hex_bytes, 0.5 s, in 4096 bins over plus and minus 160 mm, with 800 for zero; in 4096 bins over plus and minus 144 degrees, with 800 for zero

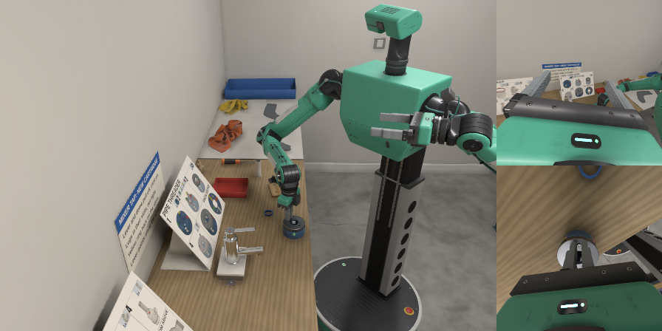R 131 982 1234, 0 100 0, 56 0 83, 10. L 323 408 876, -88 7 46, 47 7 88, 110. Base. Camera 1899, -2 51 86, 100 4 0

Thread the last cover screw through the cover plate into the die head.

80F80C7EE8077FB7FDCDE800800800800800800000800800800
